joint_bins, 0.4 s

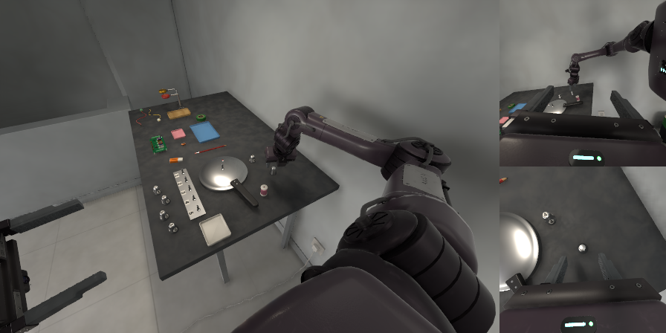R joints 28 77 -29 92 -70 -28 -54, 506 -524 83, 34 -24 -91, -57 -82 0, 60. L joints 18 44 0 130 -64 32 -133, 373 47 354, -2 -100 -7, -96 4 -29, 110. Torso joints 724. Camera 119 -55 621, 56 -47 -68, -64 -77 0

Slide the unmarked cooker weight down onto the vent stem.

127 127 127 126 130 127 126 138 128 128 128 128 128 128 128 255 128
